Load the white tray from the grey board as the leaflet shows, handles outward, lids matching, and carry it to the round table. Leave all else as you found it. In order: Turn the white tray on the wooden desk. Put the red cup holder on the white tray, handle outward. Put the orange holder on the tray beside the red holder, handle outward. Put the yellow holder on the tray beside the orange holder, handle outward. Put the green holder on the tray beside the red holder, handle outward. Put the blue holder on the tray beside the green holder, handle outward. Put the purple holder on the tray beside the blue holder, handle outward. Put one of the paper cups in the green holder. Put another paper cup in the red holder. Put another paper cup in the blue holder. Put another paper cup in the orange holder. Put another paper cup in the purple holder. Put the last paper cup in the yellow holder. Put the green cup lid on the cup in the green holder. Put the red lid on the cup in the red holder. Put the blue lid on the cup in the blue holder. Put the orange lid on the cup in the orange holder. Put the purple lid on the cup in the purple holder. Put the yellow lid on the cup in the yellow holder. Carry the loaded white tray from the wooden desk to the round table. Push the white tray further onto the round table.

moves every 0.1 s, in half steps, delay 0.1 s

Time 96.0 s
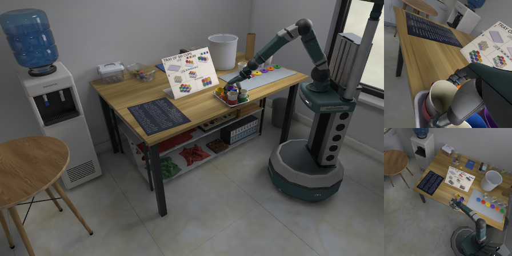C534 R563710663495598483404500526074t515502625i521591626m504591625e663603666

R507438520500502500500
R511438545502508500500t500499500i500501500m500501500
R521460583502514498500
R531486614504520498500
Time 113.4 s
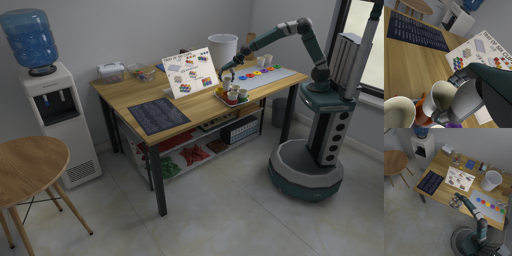C534 R554692680498600491403500526058t515510625i521583626m504583625e663603670

R500566500
R500558500
R502544500
R502530500t501504500i500498500m500498500
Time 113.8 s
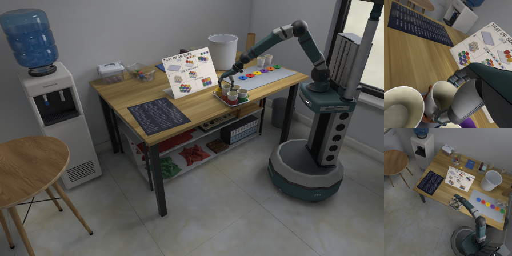C534 R554707680498600491403500526057t515511625i521583626m504582625e657607671

R500516500t500501500i500499500m500499500
Rt500499500i500501500m500501500
Rt500497500i500504500m500503500
Rt500495500i500506500m500506500
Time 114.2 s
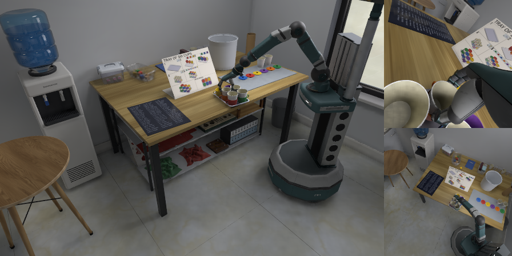C534 R554710680498600491403500526059t515510625i521584626m504583625e656608671

Rt500492500i500508500m500508500
Rt500494500i500505500
hold
hold
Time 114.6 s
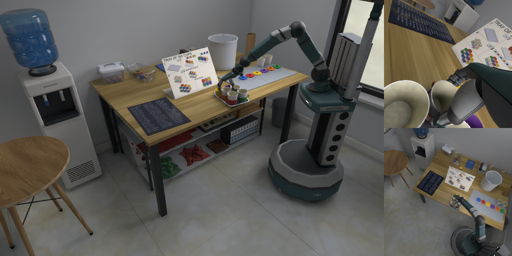C534 R554710680498600491403500526074t515502625i521591626m504591625e656608671

hold
R500480500
R502456502
R509440513500502500500
R518438533500506500500i500501500
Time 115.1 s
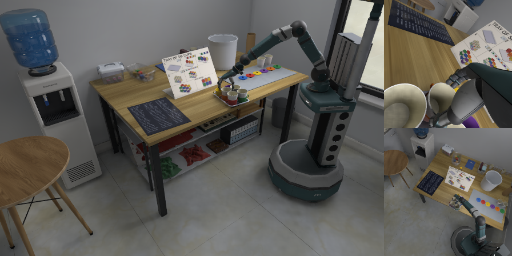C534 R554704680498600491403500526074t515502625i521591626m504591625e660605671

R540458566502512500500
R560484594502518500500t500499500m500501500
R567498612502522498500
R569500616502522498500i500501500
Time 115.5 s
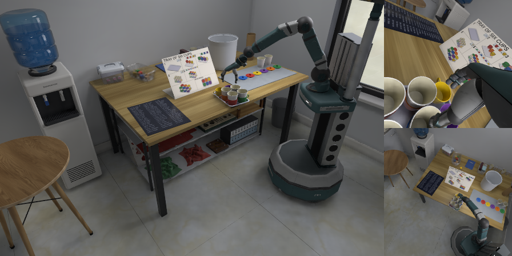C534 R564697696496600492407499536075t515502625i521592626m504592625e669601675

R571500616502522498500
R572500618502524498500m500501500
R572502620502524498500
R572502620502524498500t500499500i500501500m500501500
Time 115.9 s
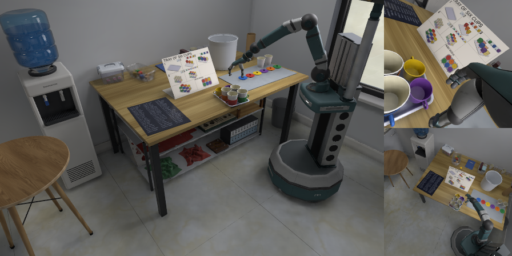C534 R578696720496600494414500551076t515501625i521593626m504592625e676599679

R574500622502524498500
R574502622502526498500m500501500
R574502622502524498500
R574502620504524498500t500499500i500501500m500501500
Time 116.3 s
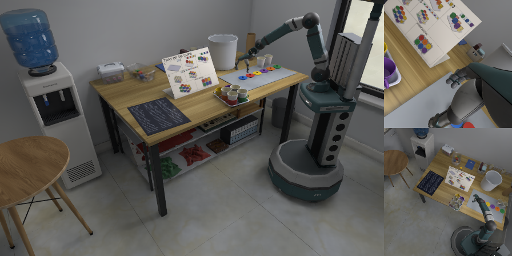C534 R591696741496600495424500565078t515500625i521593626m504593625e678598684

R576500620504524498500
R576500620502524498500m500501500
R576502620502524498500
R574502620502522498500t501499500i500501500m500501500
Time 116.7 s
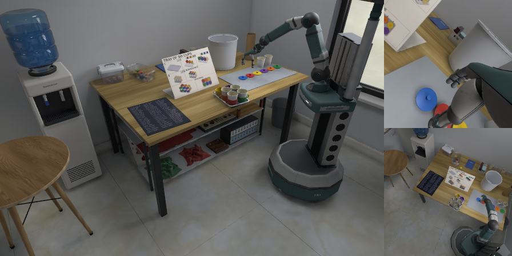C534 R607697768497600497438500579080t515499625i521594626m504594625e681601693

R576502620502520498500
R576500620502520498500m500501500
R576500620502520498500
R576502618504518498500t500499500i500501500m500501500
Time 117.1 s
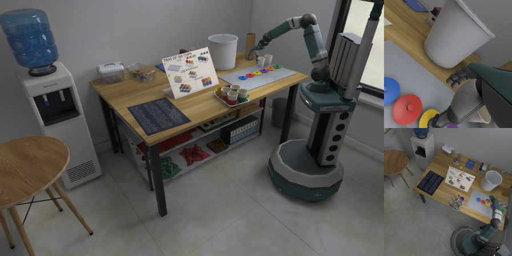C534 R622696793498600498451501587082t515498625i521595626m504595625e682605704

R573502616504518498500
R571500614502516498500m500501500
R567502602502514498500
R558506587502512498500
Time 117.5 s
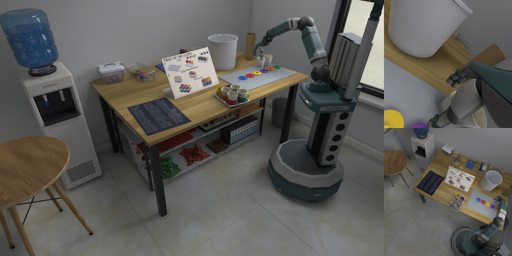C534 R635696814499600499461501592083t515498625i521596626m504596625e683611714

R542512563502508500500
R529518542502506500500
R515512521
R506504508
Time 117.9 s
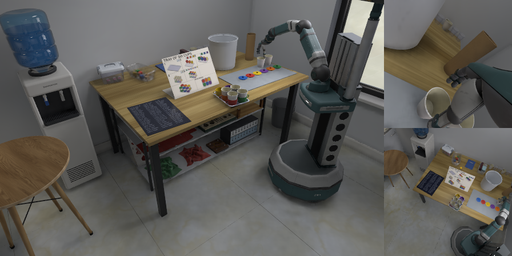C534 R644699829500600499468501595084t515497625i521596626m504596625e684619724

hold
hold
R500516500
R500532500i500501500
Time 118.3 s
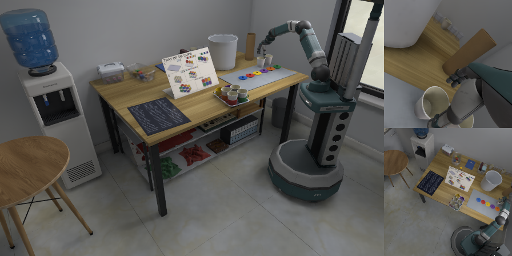C534 R645700829500600500468500595084t515497625i521596626m504596625e684619724

R500540500t500505500i500498500m500498500
R500536500t500503500i500497500m500497500
R500528500i500498500m500499500
R500520500i500499500m500499500
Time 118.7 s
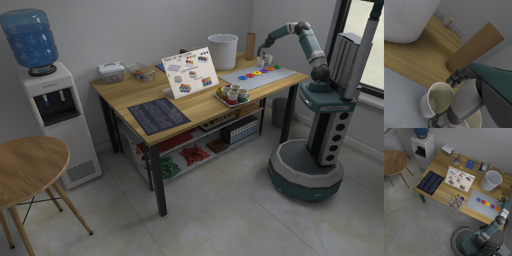C534 R645707829500600500468500595079t515501625i521595626m504595625e684621726

R500510500
hold
hold
R500500500t500504500i500497500m500495500
hold
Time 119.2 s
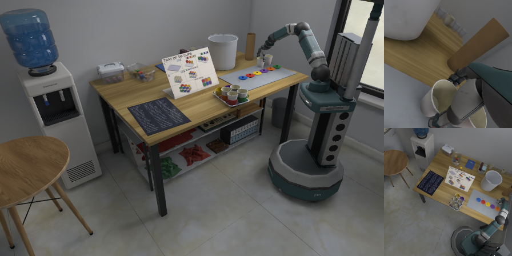C534 R645710829500600500468500595078t515501625i521594626m504594625e684622726

R500502498t500504500i500497500m500495500
Rt500504500i500497500m500495500
Rt500504500i500497500m500495500
Rt500504500i500496500m500495500
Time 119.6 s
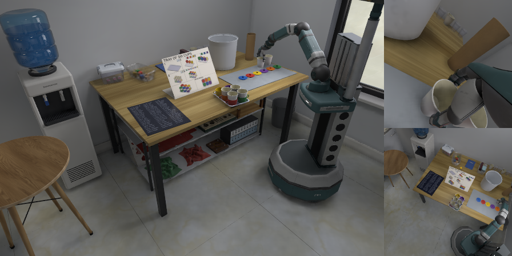C534 R645710829500600500468500595068t516505625i521590626m504587625e683622726

Rt500499500m501500500
Ri500496500m500501500
hold
R500496500i500496500
